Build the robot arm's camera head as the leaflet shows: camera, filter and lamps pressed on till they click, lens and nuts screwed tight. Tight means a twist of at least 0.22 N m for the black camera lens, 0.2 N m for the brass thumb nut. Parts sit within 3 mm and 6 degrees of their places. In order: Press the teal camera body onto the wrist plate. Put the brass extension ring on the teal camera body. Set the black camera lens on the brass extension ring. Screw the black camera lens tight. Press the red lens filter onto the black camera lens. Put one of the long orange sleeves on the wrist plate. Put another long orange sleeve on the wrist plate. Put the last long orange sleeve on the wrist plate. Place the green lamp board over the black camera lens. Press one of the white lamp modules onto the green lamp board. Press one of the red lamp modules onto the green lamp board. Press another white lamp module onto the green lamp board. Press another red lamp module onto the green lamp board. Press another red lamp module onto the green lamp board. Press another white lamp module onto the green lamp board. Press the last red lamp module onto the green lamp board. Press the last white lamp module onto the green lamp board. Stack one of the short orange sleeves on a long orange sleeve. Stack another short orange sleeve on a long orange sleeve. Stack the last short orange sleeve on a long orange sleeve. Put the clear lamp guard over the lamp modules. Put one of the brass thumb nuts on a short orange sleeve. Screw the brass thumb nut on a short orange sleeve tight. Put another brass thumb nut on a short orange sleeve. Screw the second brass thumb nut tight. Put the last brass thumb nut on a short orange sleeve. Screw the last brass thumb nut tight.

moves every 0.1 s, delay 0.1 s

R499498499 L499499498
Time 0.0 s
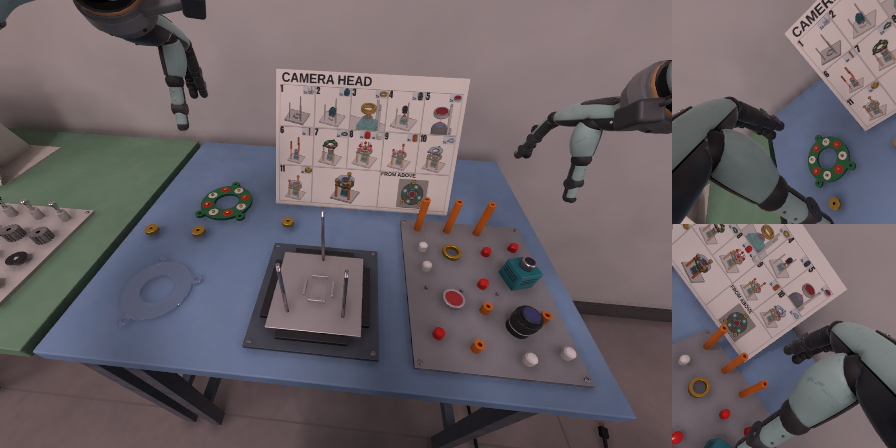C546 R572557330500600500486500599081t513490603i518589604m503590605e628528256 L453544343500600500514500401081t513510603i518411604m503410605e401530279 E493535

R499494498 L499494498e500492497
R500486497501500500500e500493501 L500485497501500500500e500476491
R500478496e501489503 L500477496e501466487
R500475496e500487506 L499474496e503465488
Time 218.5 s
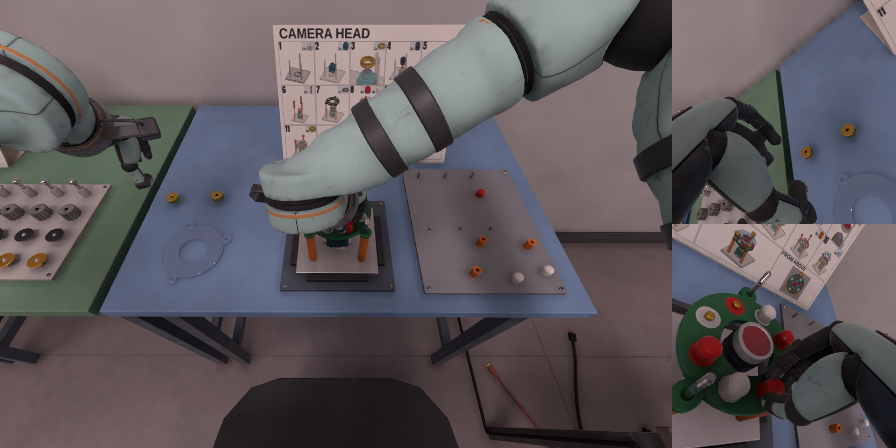C555 R505599317502600500558499582010t512528604i520550605m505551605e554517303 L430580328501600500535500406025t513487591i513434591m505464563e377529262 E500548

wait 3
Rt500508498i499496499m500495498
R501500498t500503499i500499499m500498499
Rt500499500i500501500m500501500
Rt500499500i500501500m500501500
Rt500498500i500502500m500502500
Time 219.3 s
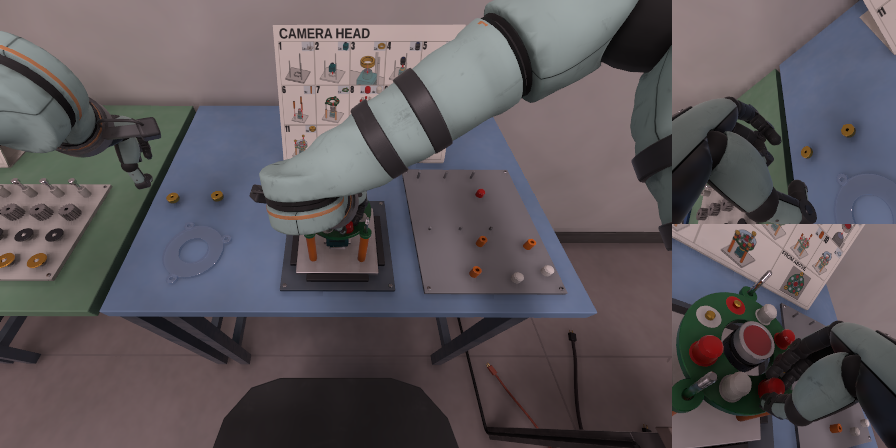C555 R505600317502600500558499582013t512527604i521552605m505553605e554517303 L430580328501600500535500406025t513487591i513434591m505464563e377529262 E500548

Rt500497500i500502500m500502500
Rt500494500i500506500m500506500
Ri499507500
Ri499505500
hold
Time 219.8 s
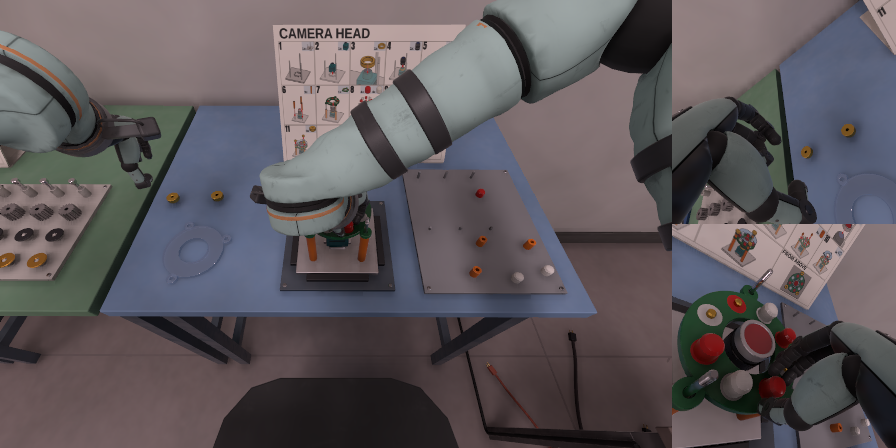C555 R505600317502600500558499582023t512522604i520557605m505558606e554517303 L430580328501600500535500406025t513487591i513434591m505464563e377529262 E500548

hold
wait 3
R502486499
R504475503501501500500
R515478517501504500500
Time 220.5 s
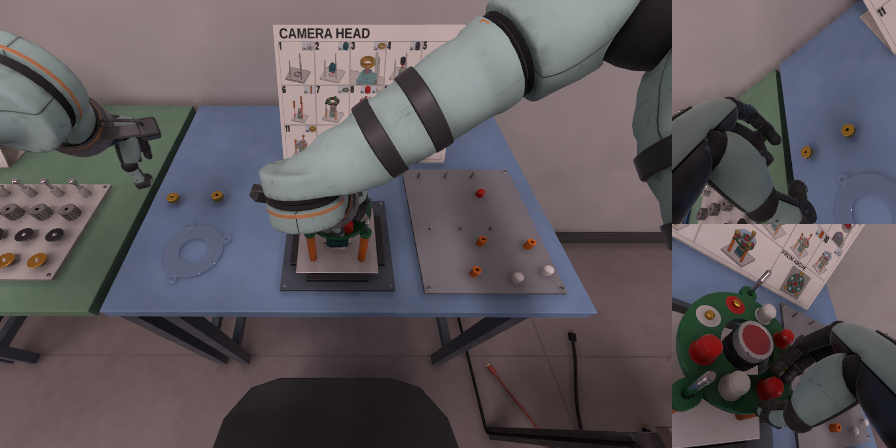C555 R506598317502600500558499582026t512521604i520559605m505559606e554516302 L430580328501600500535500406025t513487591i513434591m505464563e377529262 E500548

R527487530500507501500t501497501i500501500m500501500
R536495535500509502500
R542502531500510502500t500498500
R547508517501510500500
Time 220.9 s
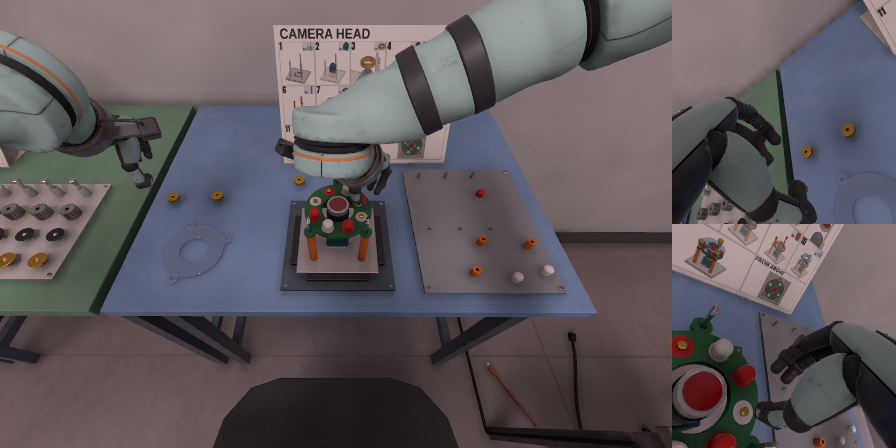C555 R516592329501600500565500576029t513518605i520560605m505560606e565513301 L430580328501600500535500406025t513487591i513434591m505464563e377529263 E500548

R550511502501510500500e535509497
R550513491500510500500
R550514485500510499500
R550515484500509499500
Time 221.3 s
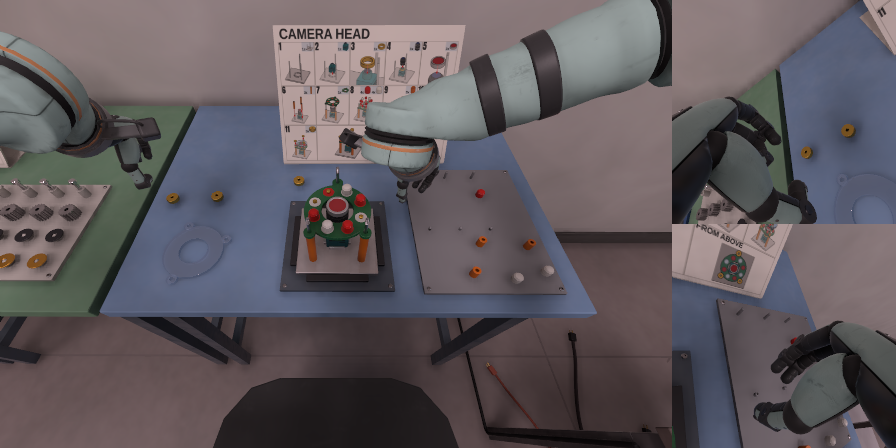C555 R537597332500600500576500565030t513518604i520560605m505560606e581516299 L430580328501600500535500406025t513487591i513434591m505464563e376529262 E500548

R550516485500509500500
R550516485500510500500
R550515485500509499500
R550515485500509499500
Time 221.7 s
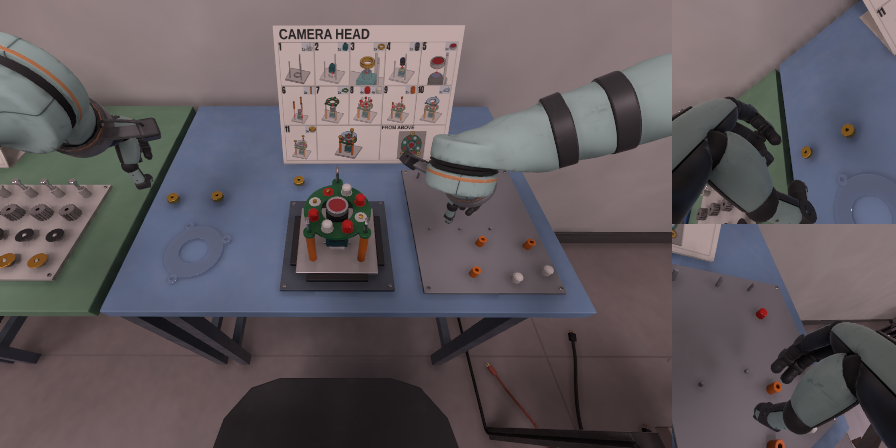C555 R558604326500600500585500553030t512518604i520560605m505560606e597519293 L430580328501600500535500406025t513487591i513434591m505464563e376529262 E500548

R550515484500510499500
R549515484500509500500
R549515485500509500500
R550515485500509499500
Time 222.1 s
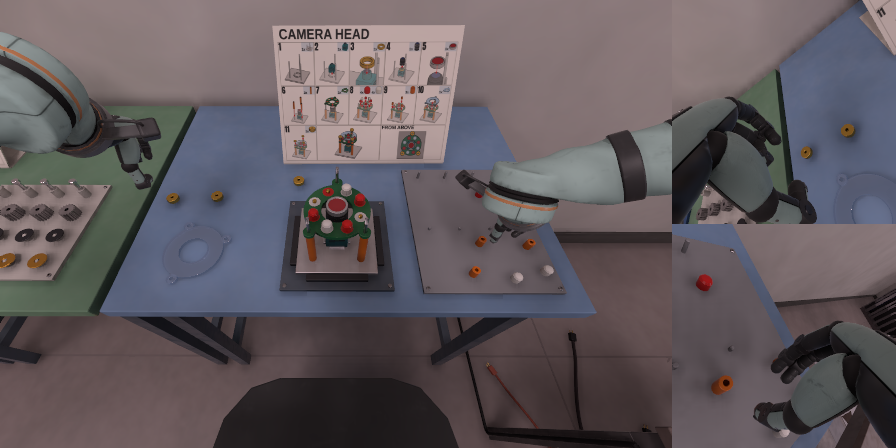C555 R580612320500600500591500541030t512518604i520560605m505560606e611523283 L430580328501600500535500406025t513487591i513434591m505464563e376529262 E500548

R548514485500509499500
R539512487500508499500
R528508491500506499500
R515504495
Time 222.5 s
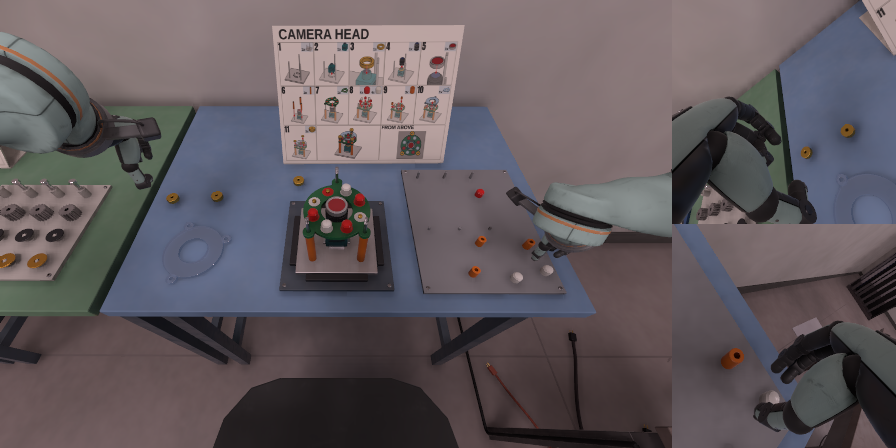C555 R600619314500600500596500529030t512518604i520560605m505560606e621527272 L429580328500600500535500406025t513487591i513434591m505464563e376529262 E500548

R504500498
hold
hold
hold
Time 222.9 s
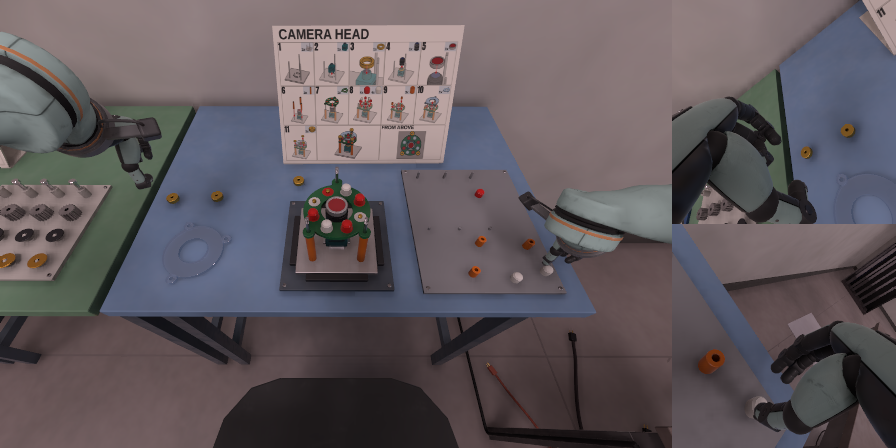C555 R605620313501600500596499526030t512518604i520560605m505560606e623527270 L429580328500600500535500406025t513487591i513434591m505464563e376529262 E500548

hold
hold
R499498499
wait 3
R499506496500500501500
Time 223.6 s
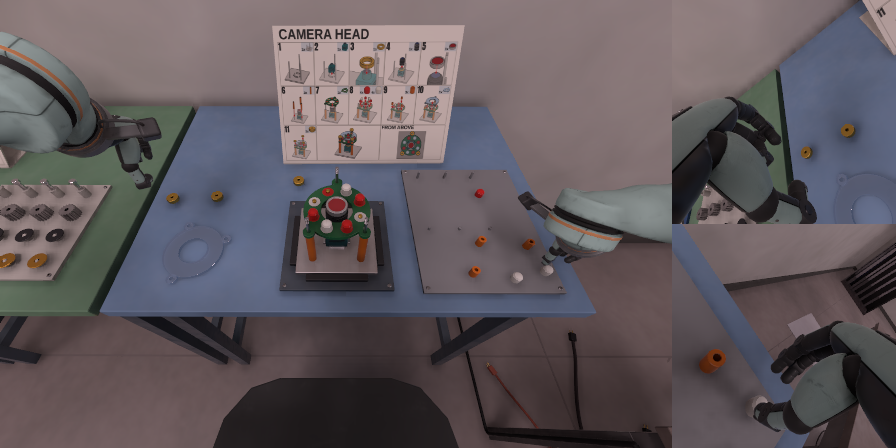C555 R604620313501600500596499527030t512518604i520560605m505560606e623527270 L429580328500600500535500406025t513487591i513434591m505464563e376529262 E500548

R498513494
R499514495
R500512497
R499506499
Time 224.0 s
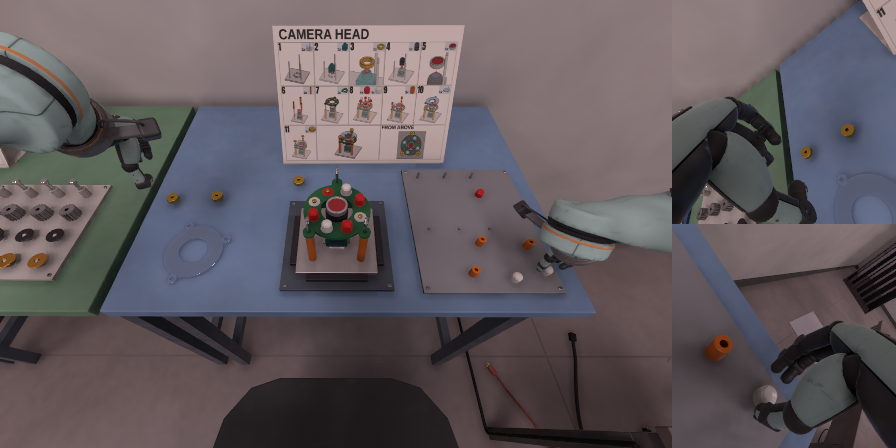C555 R604625312500600500596500526030t512518604i520560605m505560606e623530272 L429580328500600500535500406025t513487591i513434591m505464563e376529263 E500548

hold
R500499499
Rt500503500i500497500m500496500
Rt500505500i500495500m500494500
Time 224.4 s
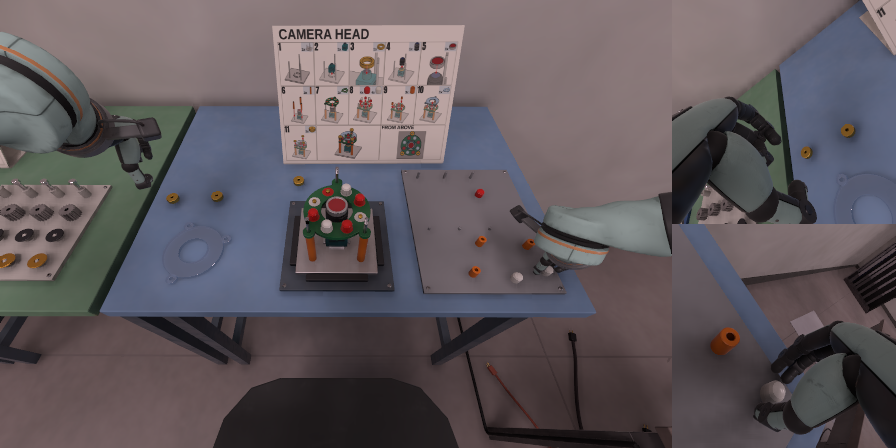C555 R604627312500600500596500527030t512518604i520560605m505560606e622531273 L429580328500600500535500406025t513487591i513434591m505464563e376529262 E500548

Ri500495500
Rt500504500i500495500m500494500
R500498499t500504500i500495500m500494500
Rt500504500i500495500m500494500
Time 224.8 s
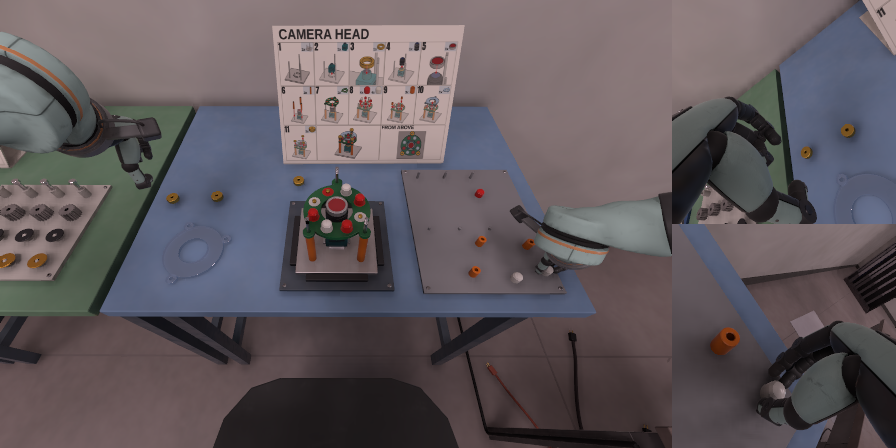C555 R604627312500600500596500527018t513523604i520554605m505553606e622531273 L429580328500600500535500406025t513487591i513434591m505464563e376529262 E500548

Rt500504500i500494500m500494499
Rt500499500i500494500m500499499
Ri500494500
Ri500494499
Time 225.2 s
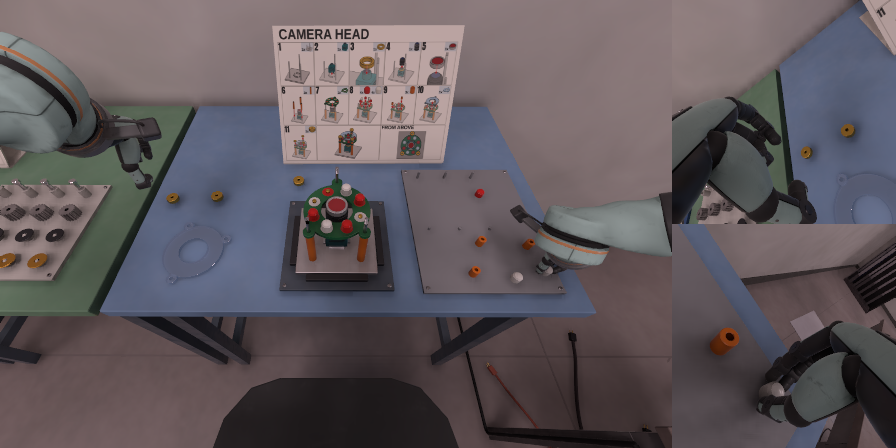C555 R604627312500600500596500527013t513523605i520548606m505550606e622531273 L429580328500600500535500406025t513487591i513434591m505464563e376529262 E500548

Rt500505499i500499499m500498499
Rt501510498i499498499m500496499
hold
Rt501509498i499497499
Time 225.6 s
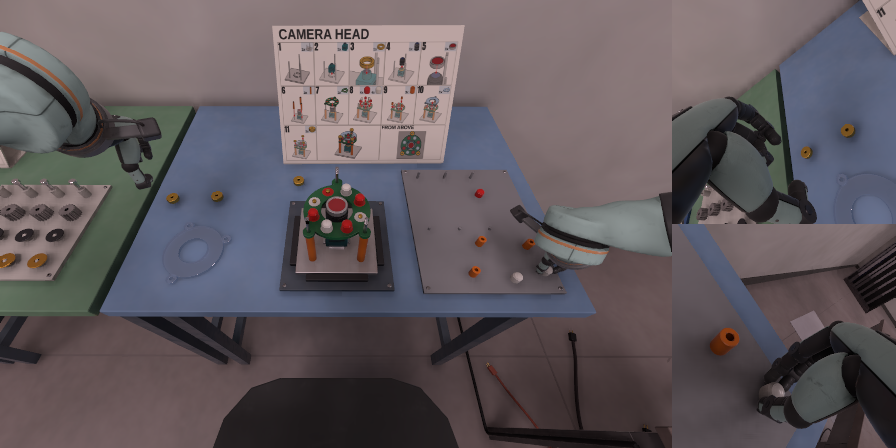C555 R604627312500600500596500527011t513524605i520547606m505550605e622531273 L429580328500600500535500406025t513487591i513434591m505464563e376529262 E500548

Ri499496498m500495498
hold
Rt501509498
R500497499
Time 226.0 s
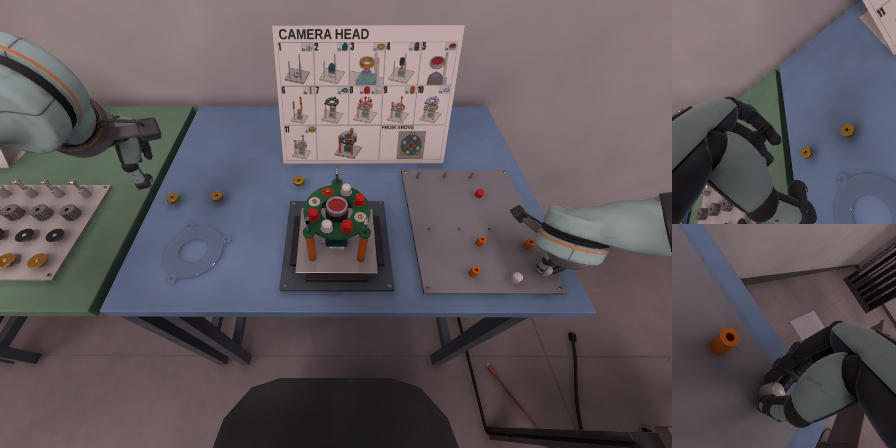C555 R604627312500600500596500527011t513525605i520547605m505550605e622531273 L429580328500600500535500406025t513487591i513434591m505464563e376529262 E500548

R500489499
R497481500i499496499
R482477503500498500500
R466476506500496500500t501510497
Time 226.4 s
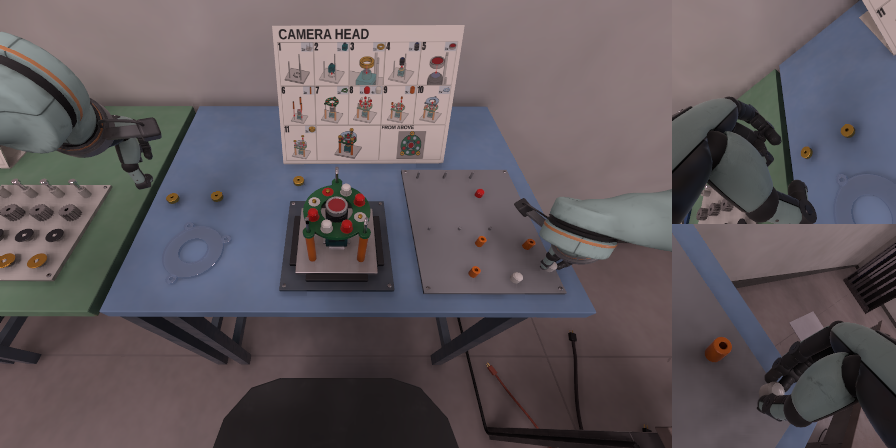C555 R602621312500600500596500527011t513525605i520547605m505550605e623529271 L429580328500600500535500406025t513487591i513434591m505464563e376529262 E500548

R455479508500495500500t501511497i499495498m500494497
R449482510500494500500i499494498
R447483510500494500500
R448482509500495501500t500511497
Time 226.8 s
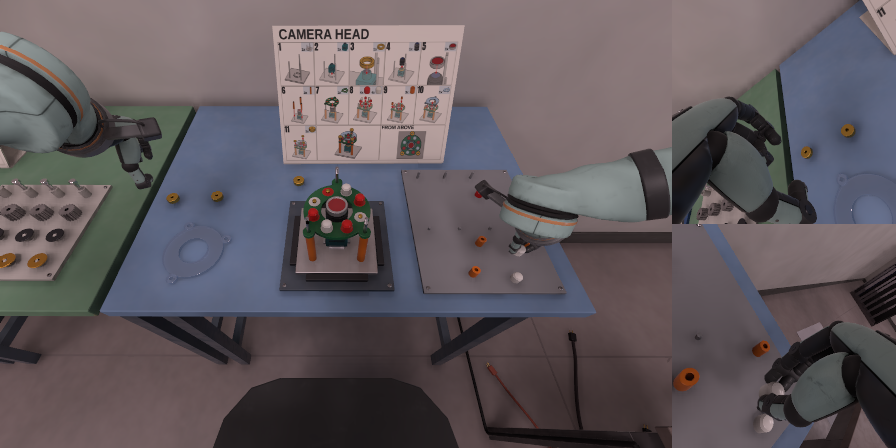C555 R582613316500600500594500535011t513525605i520547605m506549605e614524281 L429580328500600500535500406025t513487591i513434591m505464563e376529263 E500548

R449482508500495501500
R449482509500494500500
R449483509500494500500
R448483509500494501500
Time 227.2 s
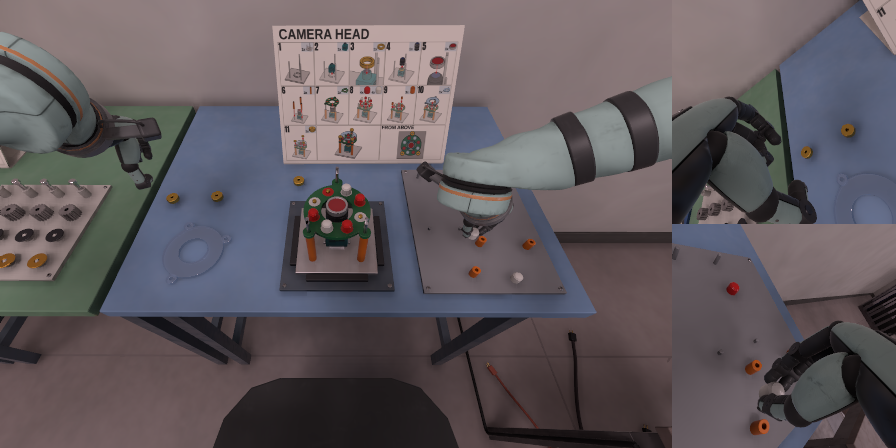C555 R559605320501600500591499542010t513525605i520547605m506549605e598521293 L429580328500600500535500406025t513487591i513434591m505464563e376529262 E500548

R449483510500494501500
R450482510500495501500
R449482509500495501500
R449483509500494501500
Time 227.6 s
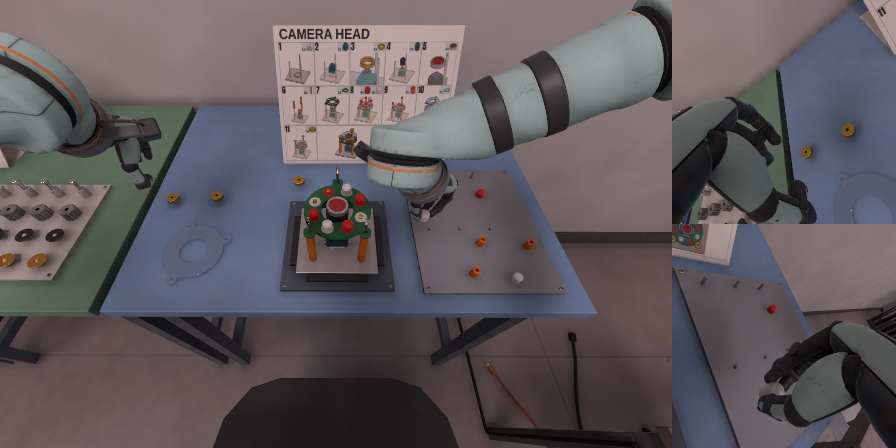C555 R536598324500600500587500550010t513525605i520547605m506549605e580517300 L430580328500600500535500406025t513487591i513434591m505464563e376529262 E500548

R449483509500494501500
R450482509500494501500
R450482509501494501500
R450484509501494501500
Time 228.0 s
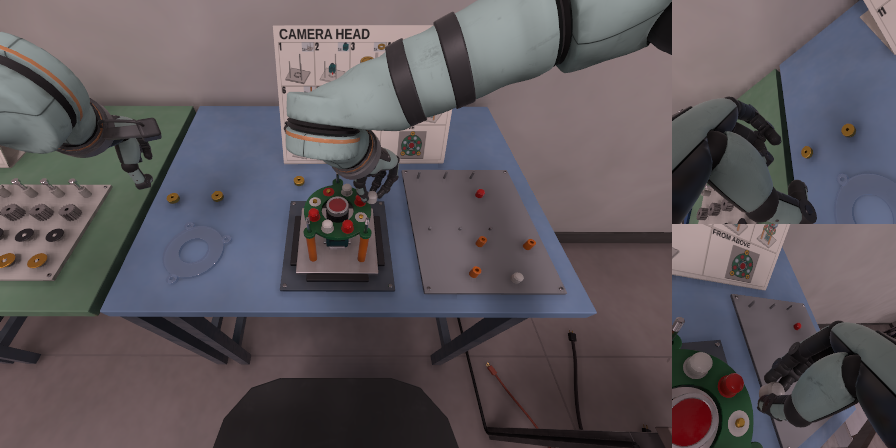C555 R513591329500600499582500557010t513525605i520547605m506549605e561515302 L430580328500600500535500406025t513487591i513434591m505464563e377529262 E500548

R452494509501494500500
R456505509501494501500
R472517506
R490523502
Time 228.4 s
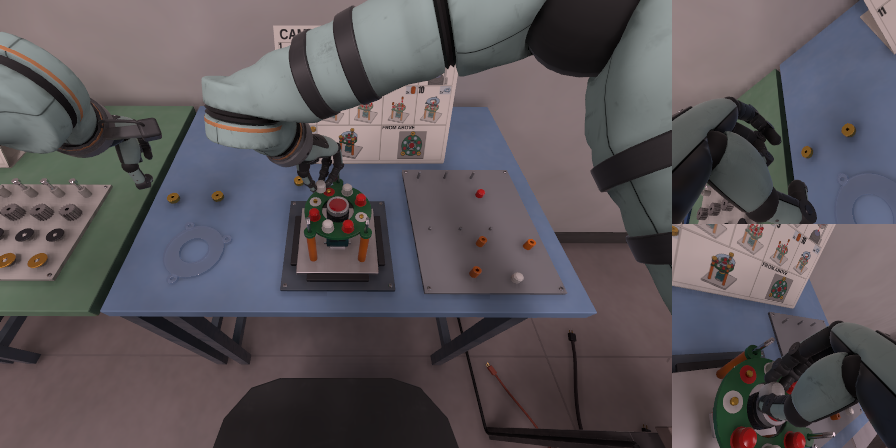C555 R493591332500600499577500564010t513525605i520547605m506549605e543517301 L430580328500600500535500406025t513487591i513434591m505464563e377529262 E500548

R500515501
hold
R502499499
hold
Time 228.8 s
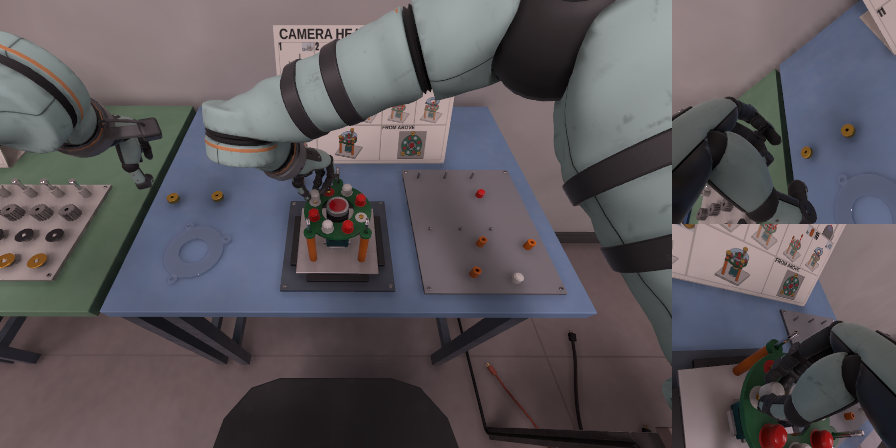C555 R491597333499600500577500564010t513525605i520547605m506549605e539522302 L430580328500600500535500406025t513487591i513434591m505464563e377529262 E500548

hold
hold
R503499499
hold
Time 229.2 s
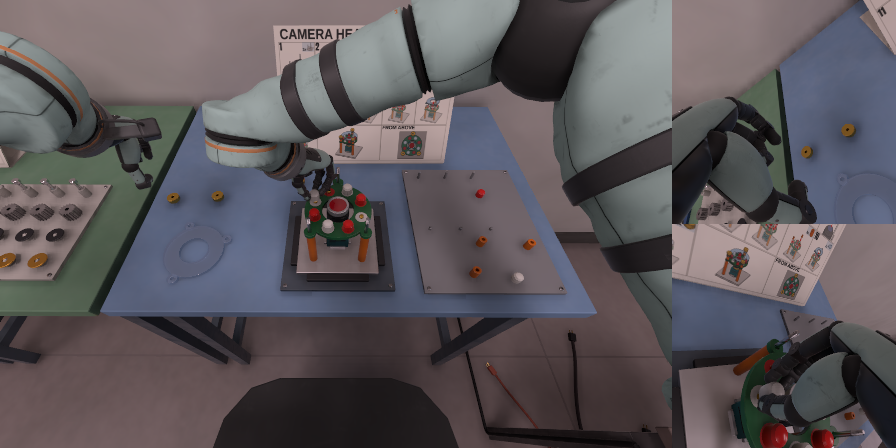C555 R491597333499600500577500564010t513525605i520547605m506549605e539522302 L430580328501600500535500406025t513487591i513434591m505464563e377529262 E500548

hold
hold
Rt501511497i499496498m499493497
hold
R501499500499500499500
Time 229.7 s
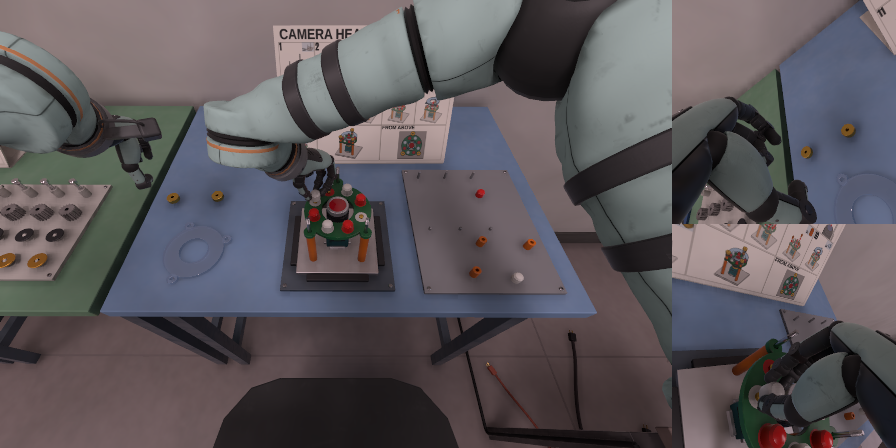C555 R491597333499600500577500564010t513525605i520547605m505549605e540522302 L430580328501600500535500406025t513487591i513434591m505464563e377529262 E500548

R500501501498500498500
R500502500498500498500
R500504499
R500504499e498509503
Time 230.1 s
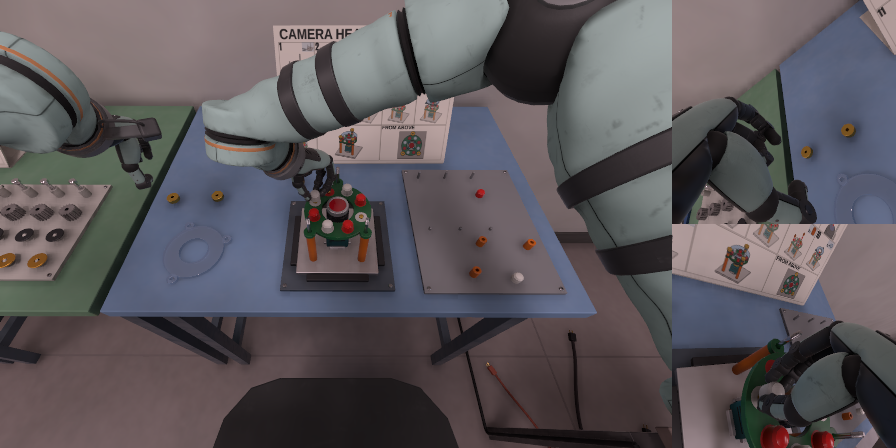C555 R491598333502600498577500564010t513525605i520547605m505549605e538522302 L430580328501600500535500406025t513487591i513434591m505464563e377529262 E500548

R501501499
hold
hold
hold
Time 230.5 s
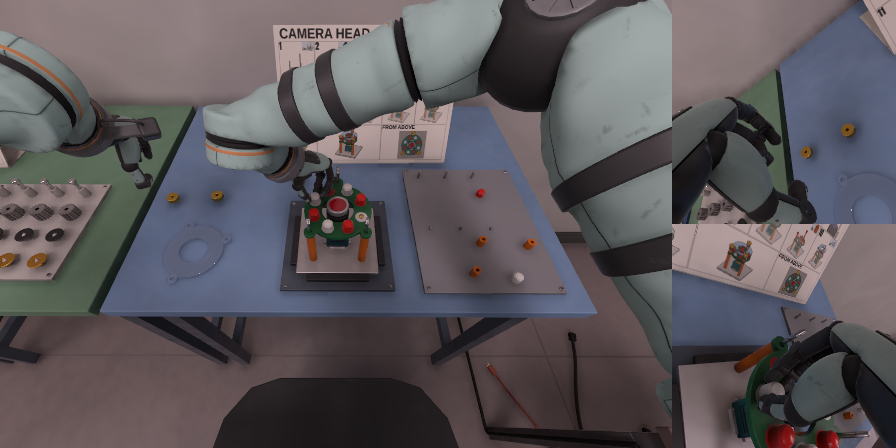C555 R491599333502600498577500564010t513525605i520547605m505549605e538524302 L430580328501600500535500406025t513487591i513434591m505464563e377529262 E500548

R501500499
R501501499
R501501499
R501501499
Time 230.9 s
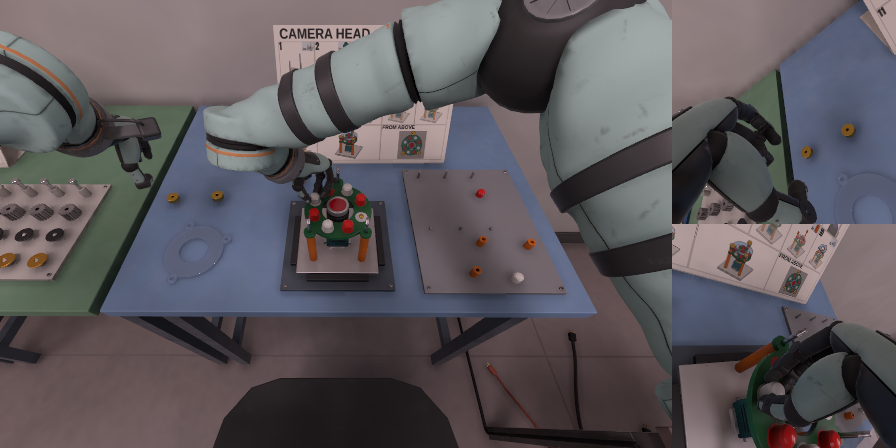C555 R491599333502600498577500564010t513525605i520547605m505549605e538524302 L430580328501600500535500406025t513487591i513434591m505464563e377529262 E500548

R501501499
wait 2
Rt500508498i500497499m500495498
Rt500503499i500499499m500498499
Rt500499500i500501500m500501500
Rt500499500i500502500m500501500
Rt500498500i500502500m500502500
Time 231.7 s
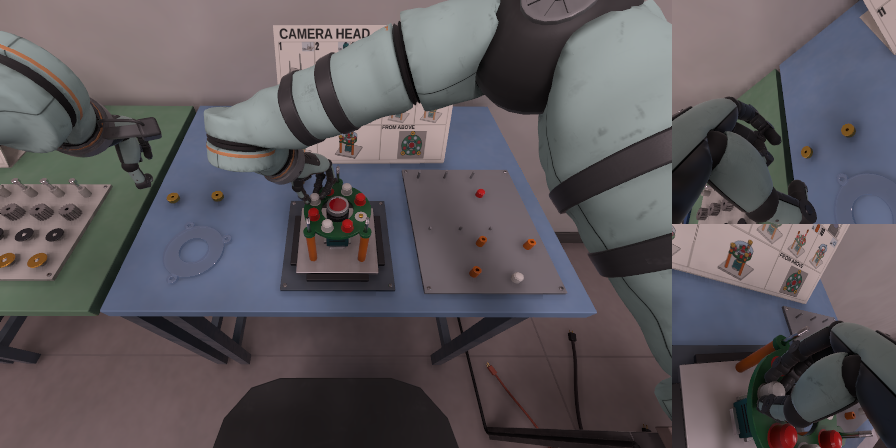C555 R491600333502600498577500564012t513524605i520548605m505550605e538525302 L430580328501600500535500406025t513487591i513434591m505464563e377529262 E500548

Rt500498500i500503500m500503500
Rt500494500i500507500m500507500
Rt500496500i500508500m500507500
Rt500499500m500505500
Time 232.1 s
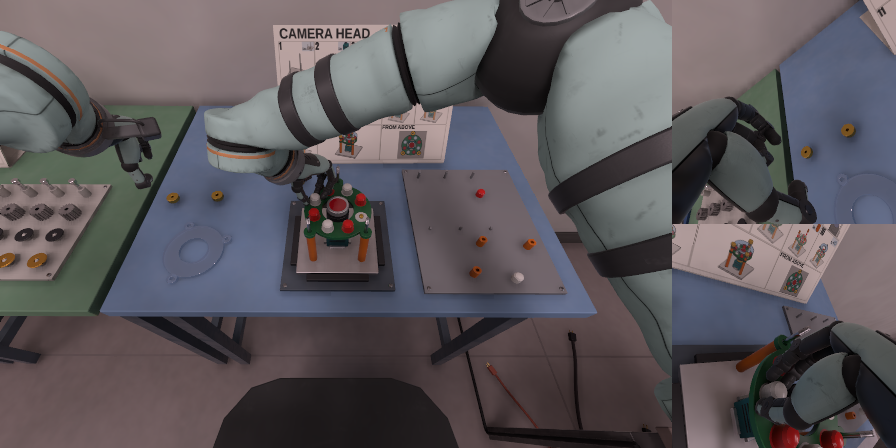C555 R491600333502600498577500564019t513521605i520551605m505554605e538525302 L430580328501600500535500406025t513487591i513434591m505464563e377529262 E500548

hold
hold
Ri500501500
hold
Rm501500500
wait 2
R502487499
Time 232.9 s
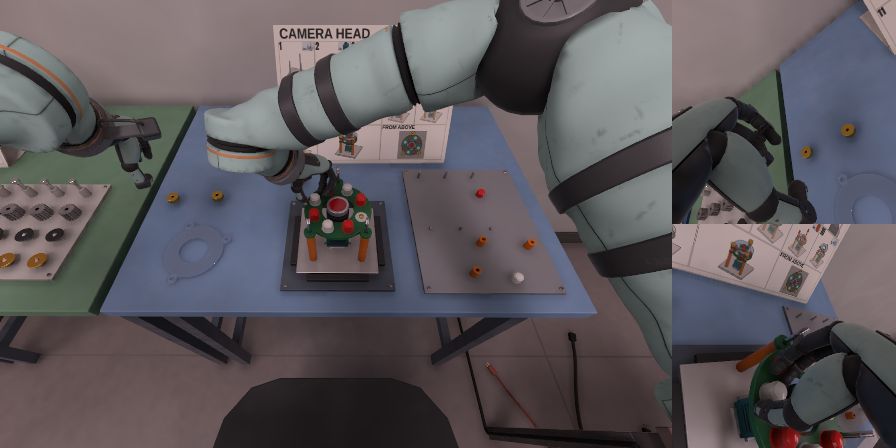C555 R491600333502600498577500564025t513520605i520558605m505558605e538525302 L430580328501600500535500406025t513487591i513434591m505464563e377529262 E500548

R505477500
R520478502500503500500
R537485505500505500500t500498500i500503500m500502500
R548492508501506500500
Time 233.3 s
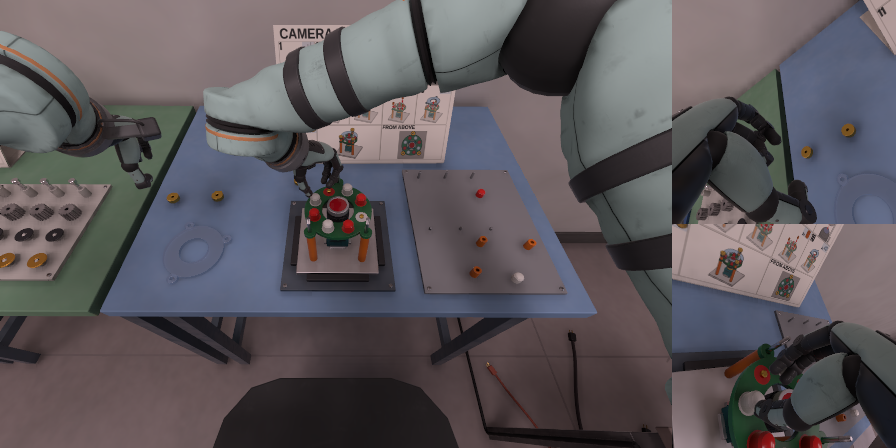C555 R495593334502600498578500563025t513520605i520558605m506558605e542520302 L430580328501600500535500406025t513487591i513434591m505464563e377529262 E500548

R551497508501507500500
R551498508500507500500
R550498508500507500500e539500500
R550500509501508500500
